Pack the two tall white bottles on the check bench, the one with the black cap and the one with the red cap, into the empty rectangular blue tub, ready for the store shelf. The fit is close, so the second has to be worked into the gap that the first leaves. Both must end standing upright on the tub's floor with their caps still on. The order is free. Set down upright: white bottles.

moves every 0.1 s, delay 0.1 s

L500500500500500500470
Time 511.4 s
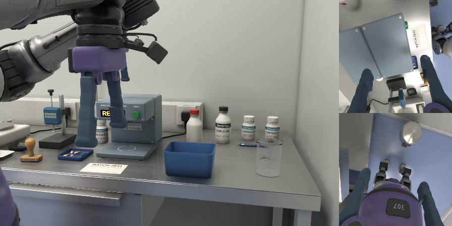C511 R474531369500600500477500403100e456492293 L459524516500600500476500403100e480472439

L503500501500499499500
L508501502500497498500
L517502503499493497500
L526503505499490495500
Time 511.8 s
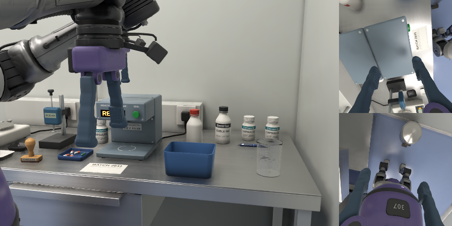C511 R474531369500600500477500403100e456492293 L461524516502600500480500402070e480472439

L532504507499488494500
L536504508500486493500
L538505508500485492500
L538505508500485492500
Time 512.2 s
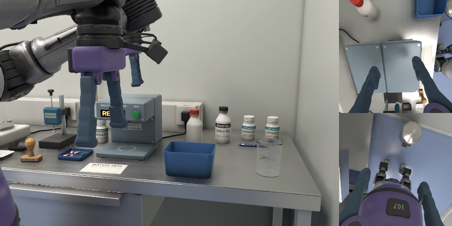C511 R474531369500600500477500403100e456492293 L476526519511599500499500400070e481475440

L537505509501485492500
L536505509502485492500
L536507509502485492500
L535509510502485492500
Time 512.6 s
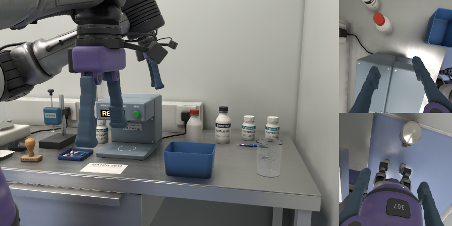C511 R474531369500600500477500403100e456492293 L492528523522597505523500403070e483478440

L532511510503484492500
L530514510503484493500
L530515510504485493500
L528517510504485493500
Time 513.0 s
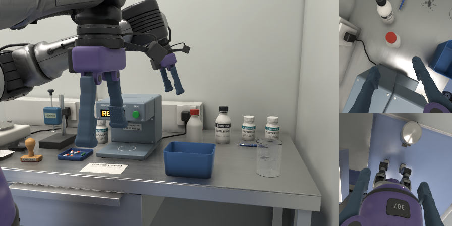C511 R474531369500600500477500403100e456492293 L507534527530594515545500411070e485484439

L526517510504485494500
L524516509504486495500
L519512507503489496500
L512508505502493497500
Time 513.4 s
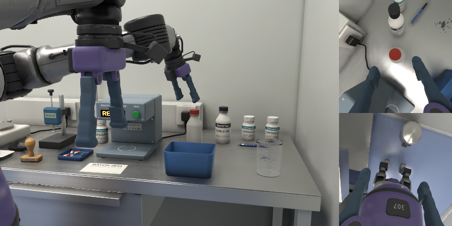C511 R474531369500600500477500403100e456492293 L518541531533590527563500423070e488492437

L506504503502496498500
hold
L500500500
hold
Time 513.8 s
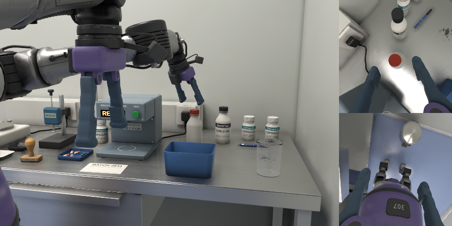C511 R474531369500600500477500403100e456492293 L521543532534589531568500426070e488494437

hold
L501503501
L502508503
L504515505
L507521507
L508521508
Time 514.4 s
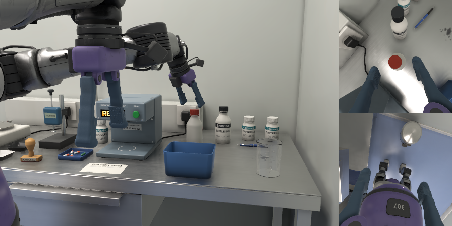C511 R474531369500600500477500403100e456492293 L522546534534589531567500426070e489496438

L507518506
L504513505
L503510503
L503506502
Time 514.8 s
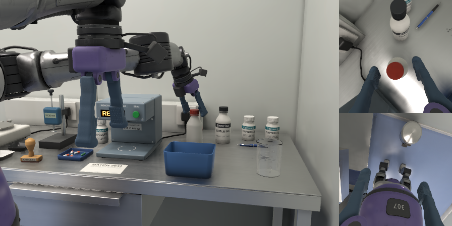C511 R474531369500600500477500403100e456492293 L524554537534589531567500426070e489501441

hold
hold
L499500500500500500460
L499500500500500500460
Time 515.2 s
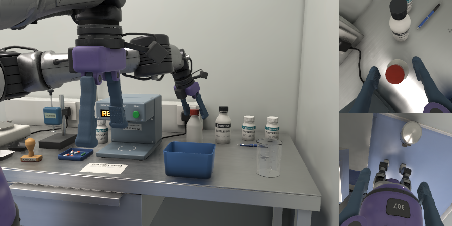C511 R474531369500600500477500403100e456492293 L525556537534589531567500426070e489502442

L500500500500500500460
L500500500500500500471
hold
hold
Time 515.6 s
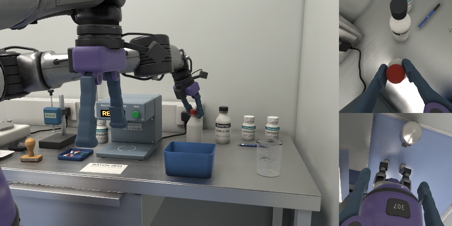C511 R474531369500600500477500403100e456492293 L525556537534589531567500426029e489502442

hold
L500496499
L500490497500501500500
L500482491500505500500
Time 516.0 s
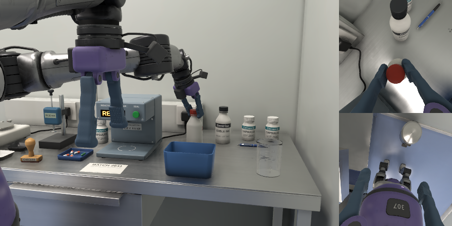C511 R474531369500600500477500403100e456492293 L525555537534589531567500426028e489501442

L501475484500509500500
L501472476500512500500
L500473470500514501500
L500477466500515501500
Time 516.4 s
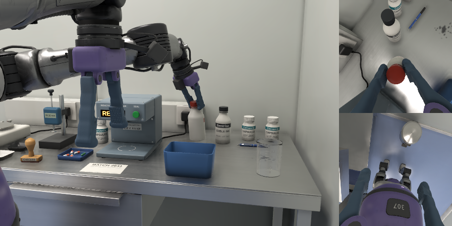C511 R474531369500600500477500403100e456492293 L525546530537589527558500418030e488495437

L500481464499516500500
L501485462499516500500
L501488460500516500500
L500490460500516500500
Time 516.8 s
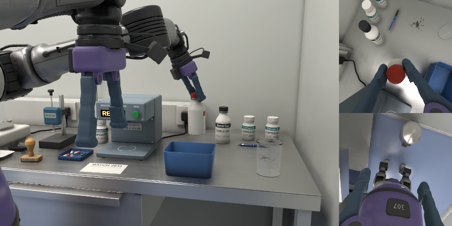C511 R474531369500600500477500403100e456492293 L525537514542589517537500407030e486488427

L500491460499516500500
L500493460499516501500
L500494460500516501500
L500495459500517500500
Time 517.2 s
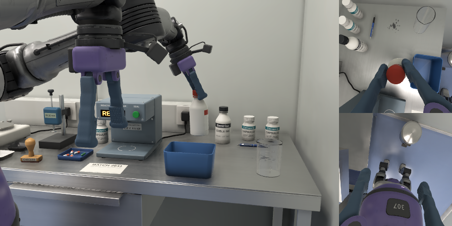C511 R474531369500600500477500403100e456492293 L525533497545589506513500401029e483484415

L500497459500517500500
L500499463500515500500
L500500467499513500500e491495483
L500499474499511500500e492495487
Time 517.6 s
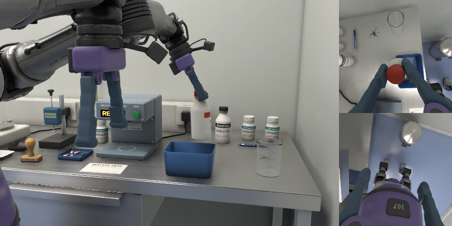C511 R474531369500600500477500403100e456492293 L525532479545589496489501401029e479483404

L499499483500507501500e495498491
L499500491500504501500
L500500497
hold
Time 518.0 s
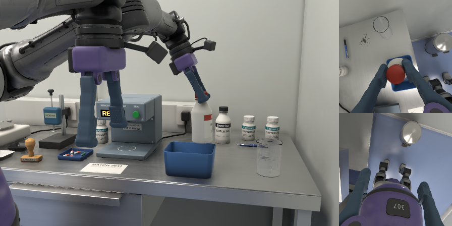C511 R474531369500600500477500403100e456492293 L524532471544589490477500403029e476481400

hold
L500500500
L499506500
L499513500
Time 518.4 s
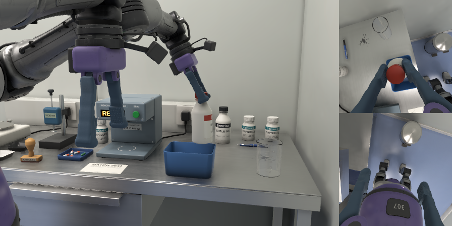C511 R474531369500600500477500403100e456492293 L525532470544589489477500403029e476481400

L499523500
L499530501
L500533501
L500531500
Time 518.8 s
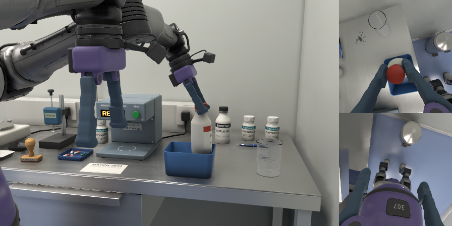C511 R474531369500600500477500403100e456492293 L524542471544589489477500403029e478486400

L499524499
L500516500
L500511500
L500508500
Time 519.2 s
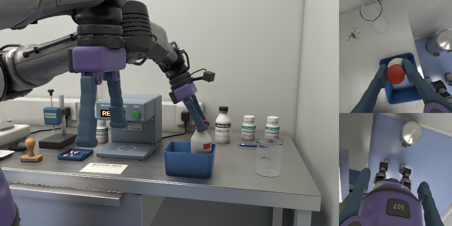C511 R474531369500600500477500403100e456492293 L524553471544589489477500403029e480491400

L500505500
L499503500500500500500
hold
hold
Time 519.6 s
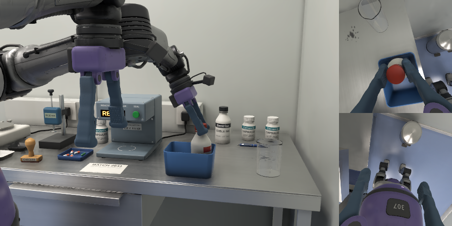C511 R474531369500600500477500403100e456492293 L524554471544589490477500403028e480492400

L500500500500500500500
hold
hold
hold
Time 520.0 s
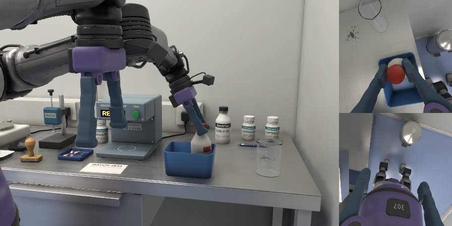C511 R474531369500600500477500403100e456492293 L524554471544589489477500403028e480492400

L500501500500500500540
L500501500500500500540
L500501500500500500540
L500500501500500500532
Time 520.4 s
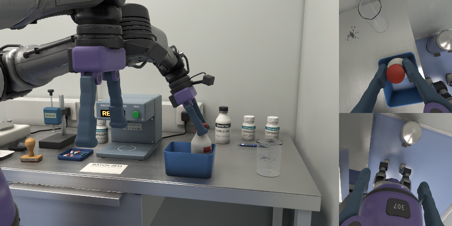C511 R474531369500600500477500403100e456492293 L524555470544589489477500403038e480492400

hold
hold
hold
L500495499
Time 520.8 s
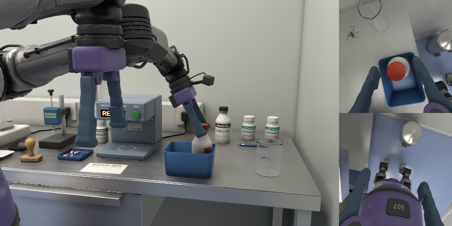C511 R474531369500600500477500403100e456492293 L524555471544589490477500403070e480492400

L500489499
L499477501500498500500
L499466504500495500500
L502461512500492499500
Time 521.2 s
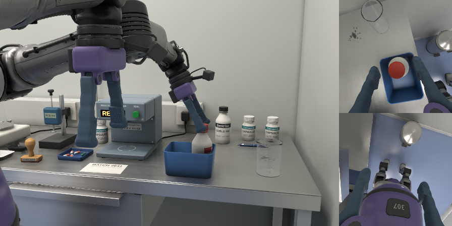C511 R474531369500600500477500403100e456492293 L524549471544589490478500402070e479490400

L507462523500490498500
L511470534499488497500
L514478540499487496500
L515484543500486496500
